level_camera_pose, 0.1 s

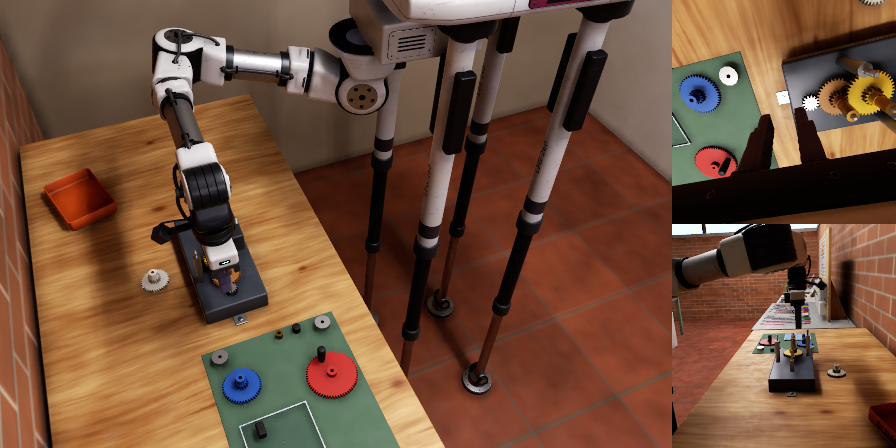R -194 873 689, -1 100 -1, -39 1 92, 24. Base. Camera 1850, 1 73 69, 100 -1 0
R452718422499600499461501592024 B500500500

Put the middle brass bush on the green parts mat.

R448713435500600500461500592024
